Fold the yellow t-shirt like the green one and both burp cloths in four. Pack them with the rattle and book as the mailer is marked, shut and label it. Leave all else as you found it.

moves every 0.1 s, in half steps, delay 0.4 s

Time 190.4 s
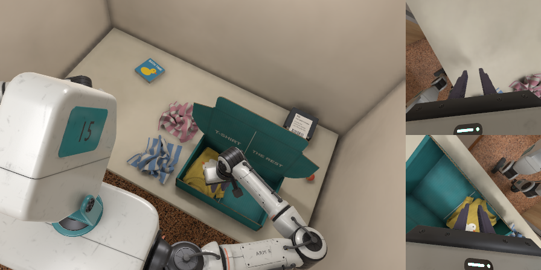C561 R546776343500600500401500483026e588699281 L435775400506600507564491577035e360699373

R490526497500536500500
R490530497500536500500
R491532498500536500500
R494528498500530500500e498508503
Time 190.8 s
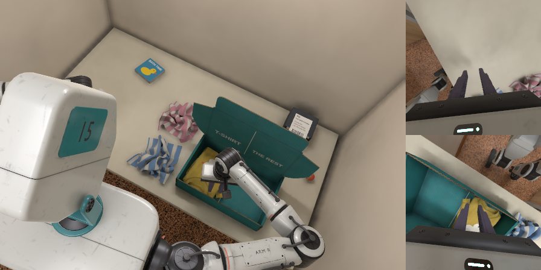C561 R543779343500600500401500516026e587702283 L435775400506600507564491577035e360699373

R496520499500520500500e499500504
R497510500500510500500e500498503
R500502500e501500498
Re500504497
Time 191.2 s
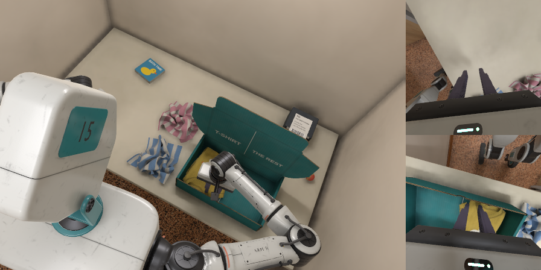C561 R541785342500600500408500539026e587705284 L435775400506600507564491577035e360699373

hold
hold
R497508500
R497518500
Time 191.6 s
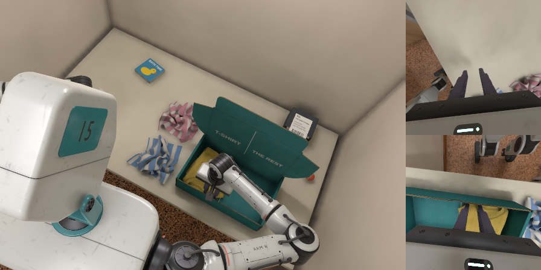C561 R541787342500600500412500548026e586705284 L435775400506600506564491577035e360699373

R497522500
R497520500
R498520499500500500497
R498520499
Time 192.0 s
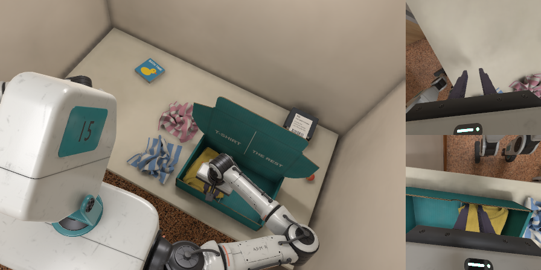C561 R541788342500600500412500548026e586706284 L435775400506600507564491577035e360699373

hold
hold
R500506500500500500496
hold
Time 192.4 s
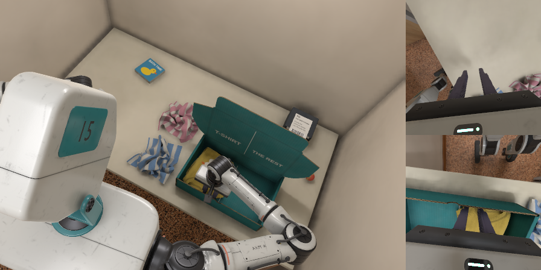C561 R540793342500600500412500548026e585708285 L435775400506600507564491577035e360699373

R498504499500500500497
hold
R500504500500500503495
hold
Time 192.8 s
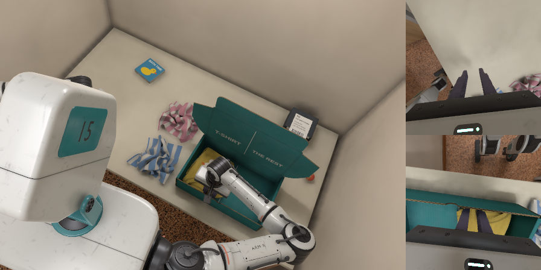C561 R540794342501600500412501548019e585708285 L435775400506600507564491577035e360699373

hold
hold
R498504499500500500495
hold
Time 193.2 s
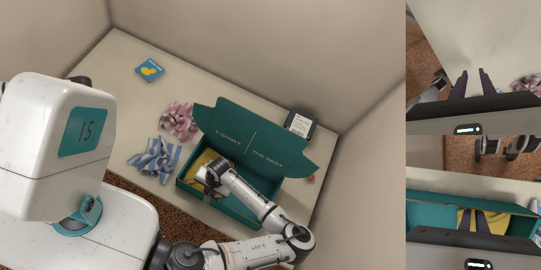C561 R540794342500600500412500548012e585708285 L435775400506600507564491577035e360699373

hold
hold
hold
hold
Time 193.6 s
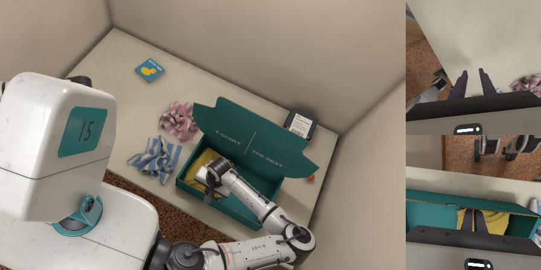C561 R540794342500600501412500548005e585708285 L435775400506600507564491577035e360699373

hold
hold
R500504500
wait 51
R501496498
R502488497
R508484496500500500495
R511486496
R511496496
R509504494500500500522
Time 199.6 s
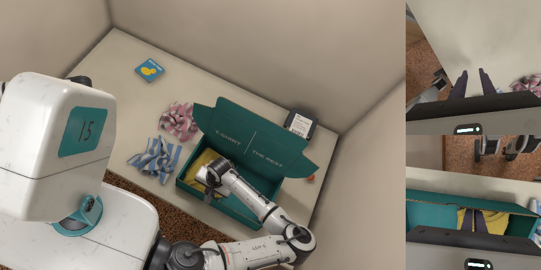C561 R540792342500600500412500548005e586707284 L435775400506600506564491577035e360699373

R505508496
R501506498
hold
R500500500
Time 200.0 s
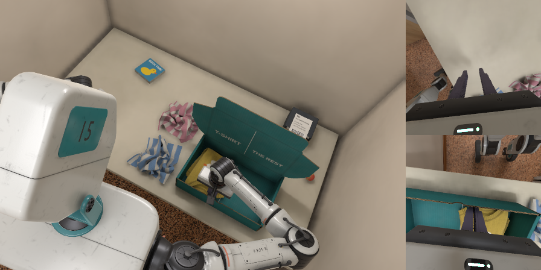C561 R542791341500600501412500548003e586706282 L435775400506600506564491577035e360699373

R500496500
R500488500
R499472502
R496456505
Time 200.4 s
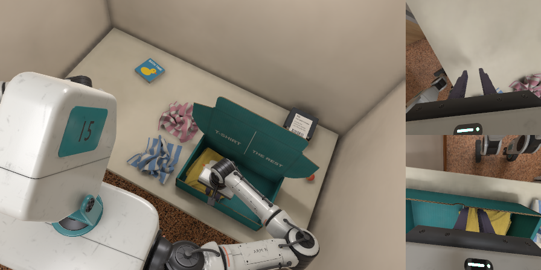C561 R543792340500600501412500548025e587706282 L435775400506600507564491577035e360699373

R494440511
R491430516e501472518
R486428522
R483432527
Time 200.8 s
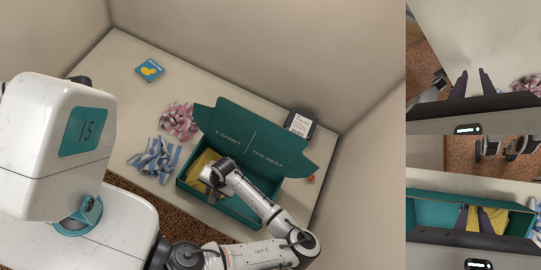C561 R542787341500600501412500548025e587705281 L435775400506600507564491577035e360699373

R478444533
R473456540
R470470540
R471484536
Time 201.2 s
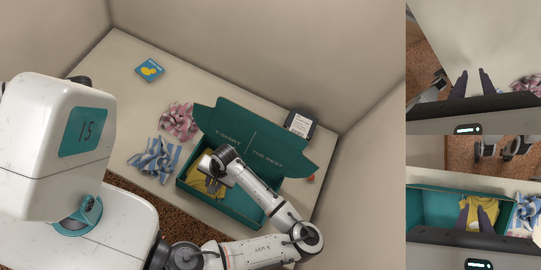C561 R540772345500600501412500548025e587700285 L435775400506600507564491577035e360699373

R483494520
R495498506
R500500500500500500500
hold
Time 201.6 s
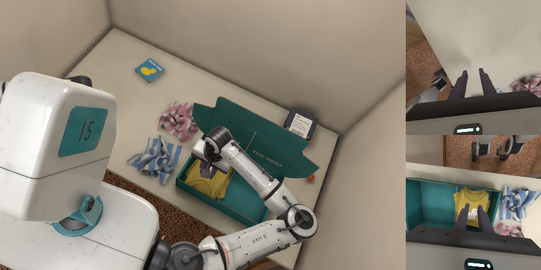C561 R533763354500600500412500548025e583698298 L435775400506600507564491577035e360699373

R500502500500498500500
R498502503500492500500 L504500501500498500500
R495500506500484500500 L509500502497496500500
R491500513500474500500 L515500503497494500500
R487500518502468501500 L522500504497492500500
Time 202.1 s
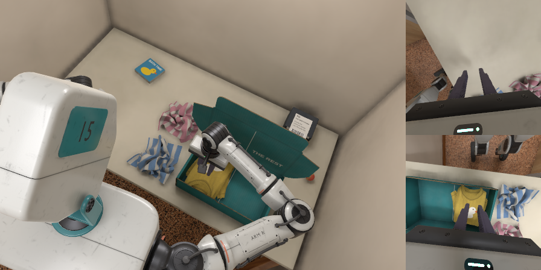C561 R533763355500600500412500548025e583698299 L435775400506600507564491577035e360699373

R486502519502464501500 L525500503497490500500
R486502519503464500500 L526500502497490500495
R486502519501464498500 L526500502497490500500
R485502521500464500500 L526500502497492500500
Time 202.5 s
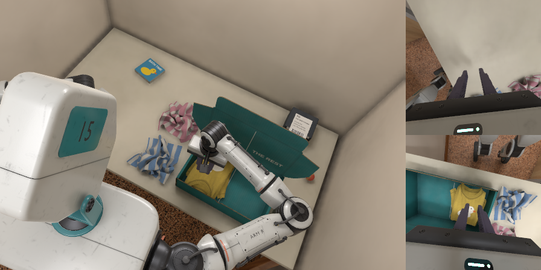C561 R531763356500600500407500537025e582699301 L437775401505600505562492578035e362700374

R483502523502464501500 L527502500496492499500
R483502523503464500500e487496521 L530502500497490498500
R485502524503464500500e487496521 L530500500498490499500
R484504525502464501500e487496521 L530500500497492500497
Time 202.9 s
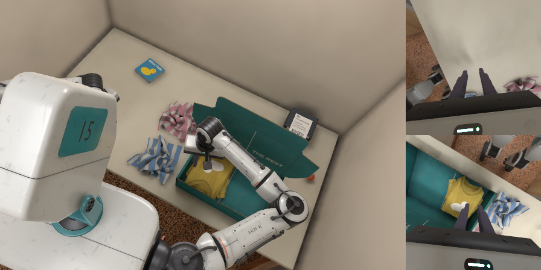C561 R528763361500600501400500510025e579699305 L443775401505600503555495583035e368700376

R482506524502464501500 L531500498497492500500
R482504524503464500500 L533500499497490500500
R481504526503464500500 L534500498497490500500
R481506529500466500500 L534502498497490500500
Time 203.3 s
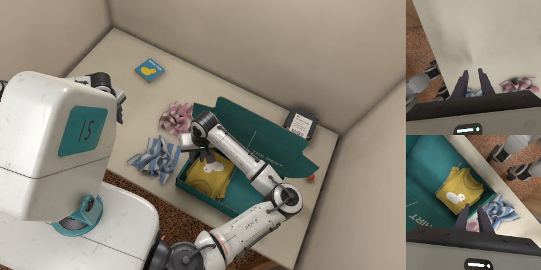C561 R524764367499600502402500478025e576699311 L450775401505600501549497587027e376702379

R481508529500466500500 L535502496498490499500
R479508529502464501500 L540502497498488499500
R476514532502464501500 L544504498500486500500
R476520537502464501500 L548506496500486500500
